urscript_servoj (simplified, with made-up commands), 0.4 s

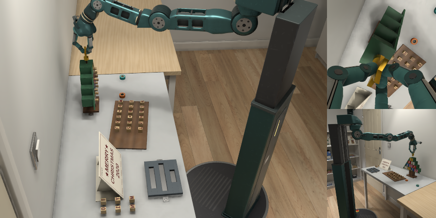R joints -26 78 28 11 -66 162, 681 307 326, 2 0 -100, -74 -67 -1, 2, tips 0 -15 151, 5 3 152, -5 3 151. Torso joints 703. Base. Camera -426 1322 1228, 42 -64 -64, -81 -58 4
servoj([-0.4464, 1.3565, 0.4848, 0.1916, -1.1545, 2.8334])
rq_move(252)
set_thumb([0.000, -0.015, 0.151])
set_index([0.005, 0.003, 0.152])
set_middle([-0.005, 0.003, 0.151])
set_torso([0.703])
set_base([0.000, 0.000, 0.0000])

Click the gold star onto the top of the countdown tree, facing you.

servoj([-0.4462, 1.3511, 0.4820, 0.1927, -1.1458, 2.8319])
rq_move(204)
set_thumb([0.000, 0.009, 0.136])
set_index([-0.027, -0.016, 0.121])
set_middle([0.025, -0.014, 0.122])
set_base([0.000, 0.000, 0.0004])
